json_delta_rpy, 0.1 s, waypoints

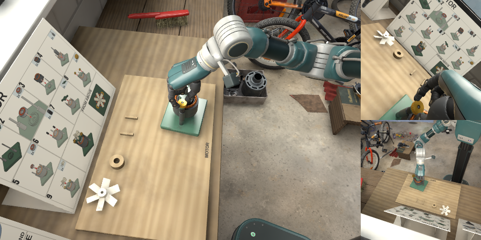R 514 -153 136, 0 1 -100, 89 46 0, 6, tips 4 32 123, 23 62 126, 6 45 69, -10 41 62, -22 41 57. Camera 365 280 721, 19 -53 -83, -93 -37 3

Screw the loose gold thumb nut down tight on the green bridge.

{"arm": {"position": {"x": 0.0, "y": -0.8, "z": 0.4}, "rotation": {"roll": 0.3, "pitch": 0.2, "yaw": -0.8}, "grip": 0.00, "thumb": {"thumb_x": 13.1, "thumb_y": 7.6, "thumb_z": -1.9}, "index": {"index_x": -5.5, "index_y": -7.6, "index_z": -3.0}, "middle": {"middle_x": 0.0, "middle_y": 0.1, "middle_z": -1.3}, "ring": {"ring_x": 0.0, "ring_y": 0.0, "ring_z": -0.4}, "little": {"little_x": 0.5, "little_y": 0.0, "little_z": -0.9}}}
